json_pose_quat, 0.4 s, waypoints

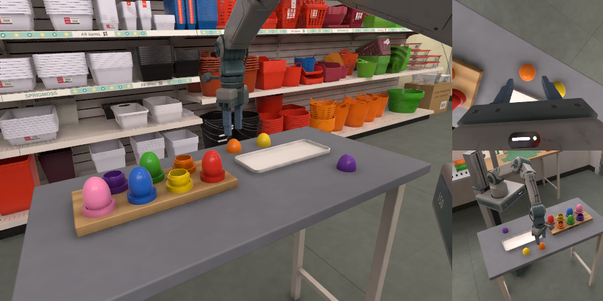R 645 -279 73, 0 0 -100, 0 -100 0, 59. Base. Camera 291 424 304, 44 -82 -36, -89 -46 -4
{"arm": {"position": [0.645, -0.279, 0.073], "rotation": [0.002, 1.000, 0.001, 0.000], "gripper": 0.059}, "base": [0.000, 0.000, 0.000]}

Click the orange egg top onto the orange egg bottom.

{"arm": {"position": [0.645, -0.279, 0.023], "rotation": [0.003, 1.000, 0.000, 0.001]}}
